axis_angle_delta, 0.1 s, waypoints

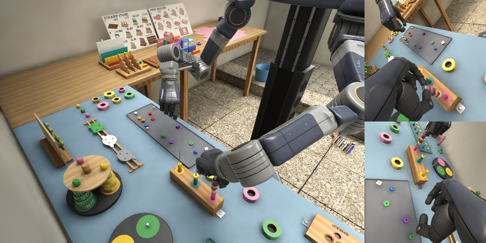R 473 -162 942, 2 2 -100, 62 78 3, 10, tips 17 29 106, 18 66 108, 7 43 74, -10 40 66, -22 39 59. L 582 142 942, -1 -3 -100, 36 93 -3, 2, tips 18 -34 106, 18 -57 108, 7 -45 62, -10 -43 56, -22 -42 51. Base. Camera 907 356 1444, -53 -58 -62, -74 67 0

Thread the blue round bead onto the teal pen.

right position: 0.0 0.0 0.0; rotation: -0.51 0.36 -0.78 0.2; gripper: 1.1; thumb: 0.1 0.0 0.0; index: 0.0 0.0 0.0; middle: 0.0 0.0 0.0; ring: 0.0 0.0 0.0; little: 0.0 0.0 0.0
left position: 0.0 0.1 0.0; rotation: 0.44 -0.05 -0.90 1.1; gripper: 0.0; thumb: 0.0 -0.4 -0.2; index: 0.1 0.5 -0.2; middle: 0.0 0.1 0.1; ring: 0.0 0.0 0.0; little: 0.1 0.1 0.1
base: 0.0 0.0 0.0
